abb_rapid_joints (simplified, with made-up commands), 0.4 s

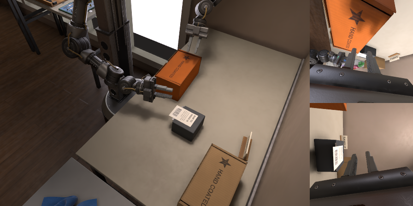R joints -10 26 -7 88 -2 21 96, 528 -348 157, 96 27 5, -13 27 95, 24. L joints 56 17 -73 96 -57 -25 69, 485 -57 201, 13 -60 -79, 98 21 0, 28. Torso joints 893. Base. Camera 840 -955 884, -35 54 -76, 83 55 1
T_ROB_R: MoveAbsJ [-10.5,25.7,-6.6,87.7,-2.5,21.2,96.0], v10, fine, tool0;
T_ROB_R: g_MoveTo 24.1;
T_ROB_L: MoveAbsJ [55.5,16.5,-72.9,96.5,-57.5,-24.7,69.0], v10, fine, tool0;
T_ROB_L: g_MoveTo 28.3;
Set_torso [893.0];
Set_base [0.0,0.0,0.0];

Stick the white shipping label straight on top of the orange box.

T_ROB_R: MoveAbsJ [-16.1,14.3,-0.8,92.8,6.1,12.7,104.4], v150, fine, tool0;
T_ROB_L: MoveAbsJ [55.6,16.5,-72.9,96.5,-57.6,-24.6,69.2], v10, fine, tool0;
T_ROB_L: g_MoveTo 22.3;
